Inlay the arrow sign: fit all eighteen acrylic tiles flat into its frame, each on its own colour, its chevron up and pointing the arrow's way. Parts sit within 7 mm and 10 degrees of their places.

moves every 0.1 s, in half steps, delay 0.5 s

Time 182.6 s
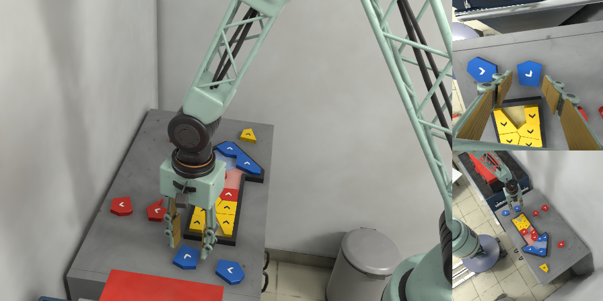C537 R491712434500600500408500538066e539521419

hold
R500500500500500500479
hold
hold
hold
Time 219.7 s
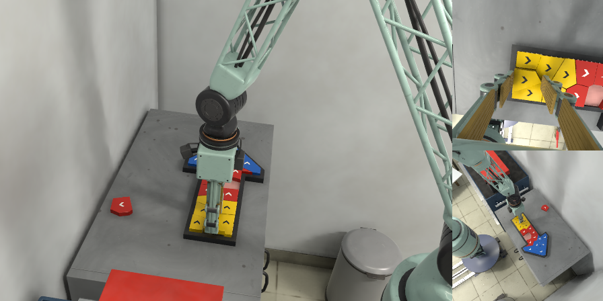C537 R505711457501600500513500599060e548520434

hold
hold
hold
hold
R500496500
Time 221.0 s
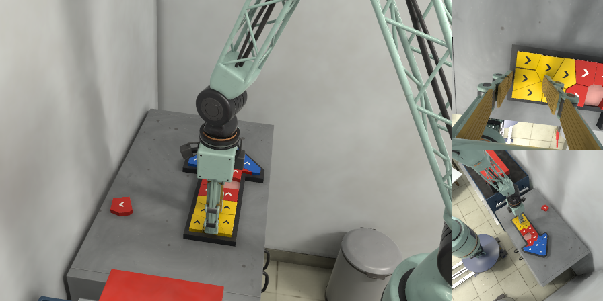C537 R505709457501600500513500599066e550518432

R384502532501516502500
R384502532501516504500
R386504532502516506500
R388510531502516506500
R394516529502516506500
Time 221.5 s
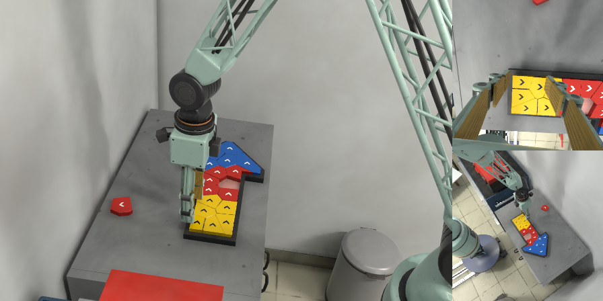C537 R488704462501600500522500598077e545521432

R415524523502512506500
R442526516502508506500
R469518508
R487512504
hold
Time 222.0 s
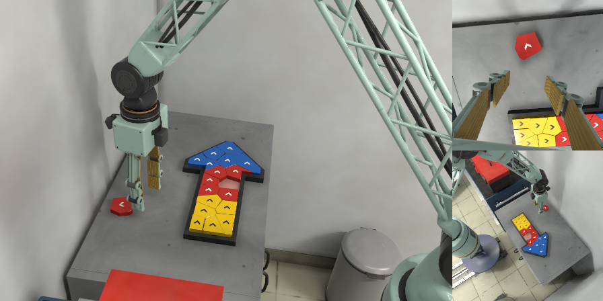C537 R455705471502600499538500593077e525537438

R502502499
hold
hold
R500504500
R500510500
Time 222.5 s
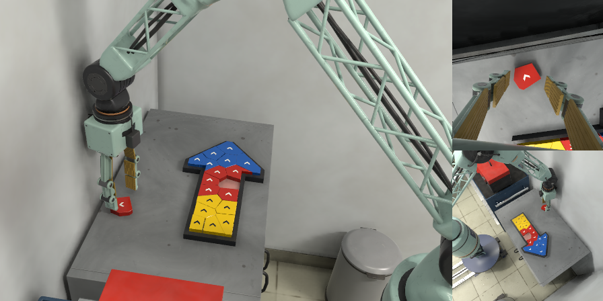C537 R444710474501600500542500591077e520543439

R500522500
R500528500
R498524501
R498514501
hold
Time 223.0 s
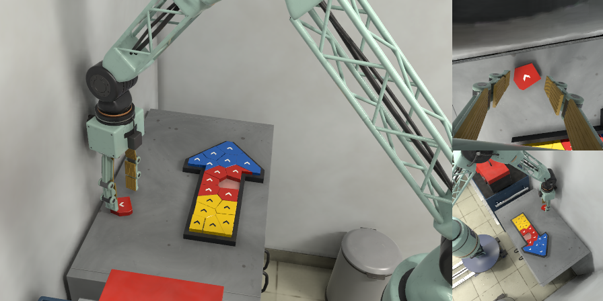C537 R444710474500600500542500591077e520543439

R500502500
hold
R500500500500500500479
hold
hold
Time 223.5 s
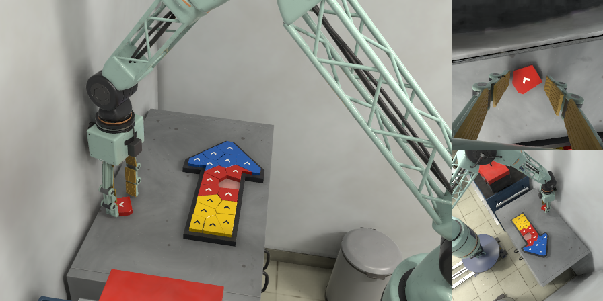C537 R444716474500600500542500591077e518545440

hold
hold
hold
hold
hold
R500494500
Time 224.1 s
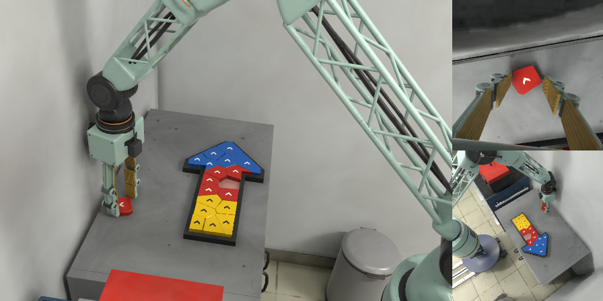C537 R444716474500600500542500591065e518545440

R500486500
R502466499500502500500
R504450501500506500500
R523446507500518500500
R547458515499534498500
R579476525497558499500
R605490534497580499500
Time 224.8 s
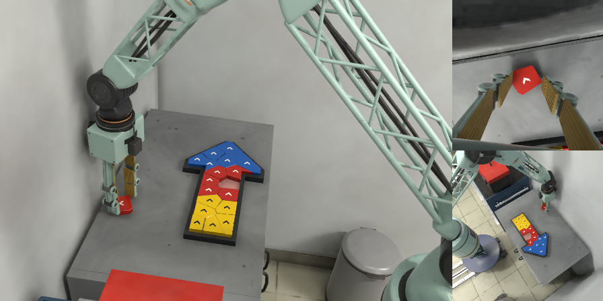C537 R444713474500600500543500590064e519543440

R621498539497590499500
R626498540499592496500
R626498540500594494500
R626500540500596494500
R626500540501596496500
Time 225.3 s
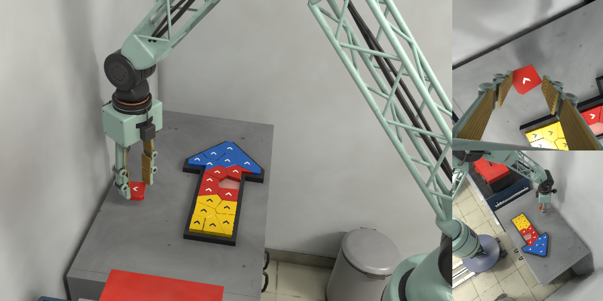C537 R456704478499600500570500571064e528535440

R624500541499594496500
R619498538498588494500
R607502534500578494500
R577506524500558494500
R547512515501536496500
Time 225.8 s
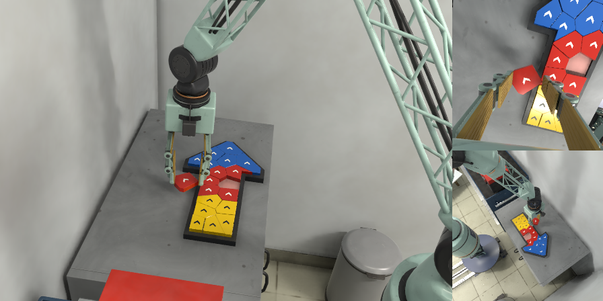C537 R489703488498600500600502491064e547525447

R521518508501516496500
R505520503
R498516501
R498508501
R500502500
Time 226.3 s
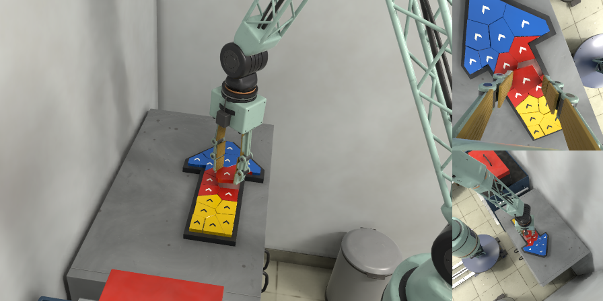C537 R516704497498600499571501430064e562520453

hold
hold
hold
R500502500
R498506501
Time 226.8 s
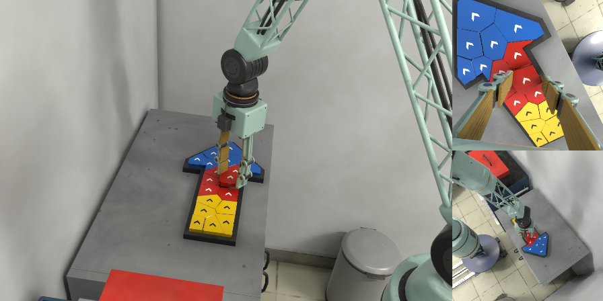C537 R517708497500600499568500427064e560522456

R498510501
R500512500
R500514500
R500512500
R500508500
R500504500502500499510
R500502500502500499506
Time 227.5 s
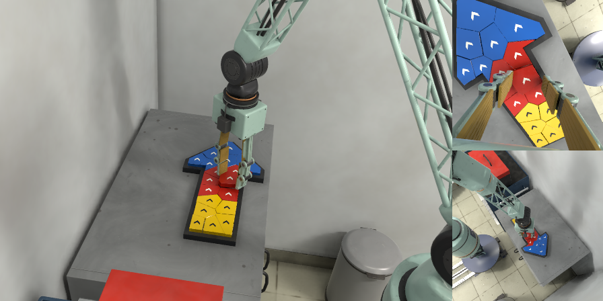C537 R517709497499600499568500427064e560522456

R499500498500500500500
hold
R500500500
hold
hold
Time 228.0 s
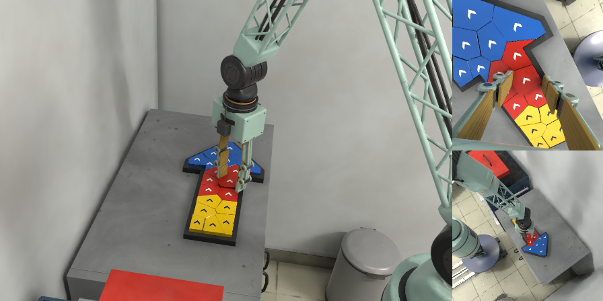C537 R517712498500600500568500427064e558524458

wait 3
R500494500
R500484500
R502460499
R502438499
R506418494
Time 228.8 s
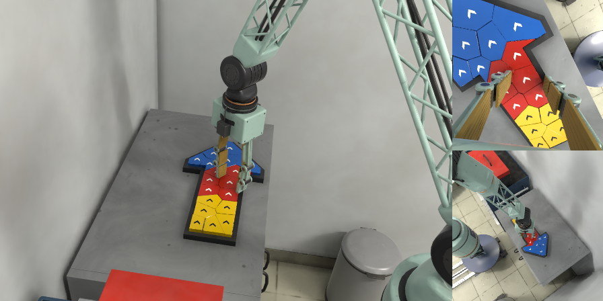C537 R517712497500600500568500427070e558524458

R513408488499500498540
R523402478499500498540
R531404471499500498540
R536418468497500499540
R535436466497500499540
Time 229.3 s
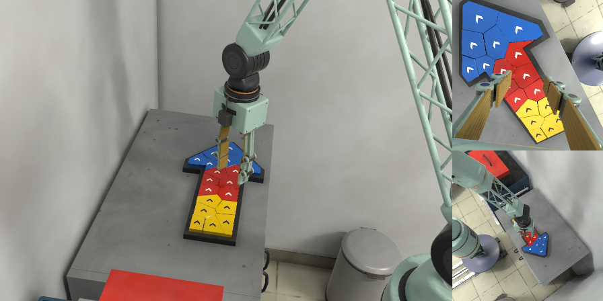C537 R518699497499600500568501427070e565517451

R532462469497500499528
R527482473
R518496484
R510500491
R503500497
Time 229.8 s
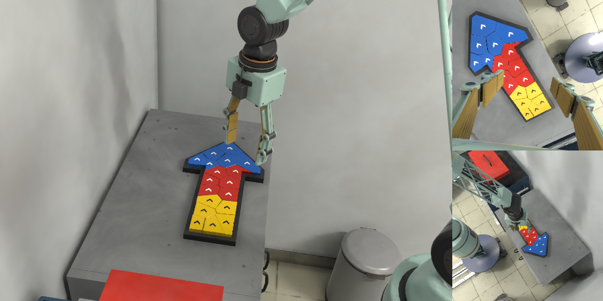C537 R525678491499600501569501427109e580506436

hold
hold
hold
hold
hold
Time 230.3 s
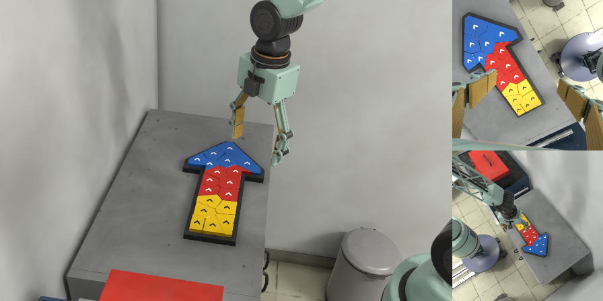C537 R530674485499600500569501427130e587502430

hold
hold
hold
hold
hold
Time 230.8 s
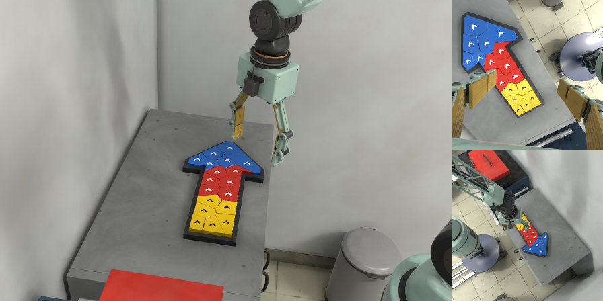C537 R530674486500600500569500427130e587503430

hold
hold
hold
hold
hold
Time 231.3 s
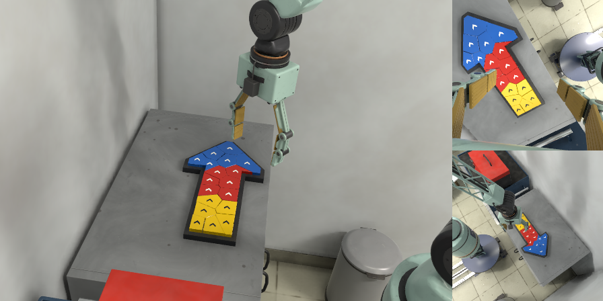C537 R530674486500600500569500427130e587503430

done
